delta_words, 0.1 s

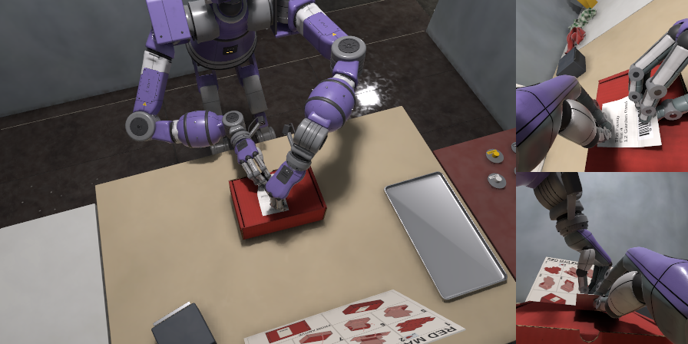R 10 981 570, 53 44 -72, -13 -80 -59, 0, tips 15 44 123, 22 53 125, 4 59 123, -12 52 121. L 43 984 502, 7 99 -8, 73 0 68, 0, tips 15 -41 124, 21 -51 126, 4 -49 125, -12 -51 122. Base. Camera 1889, -2 86 52, 100 2 0

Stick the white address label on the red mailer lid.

R down 1 tipaway 0t504515493i498487494m500496498r500498499 L down 13 away 1 tipaway 0t500497499i500503499m500501500r500499500
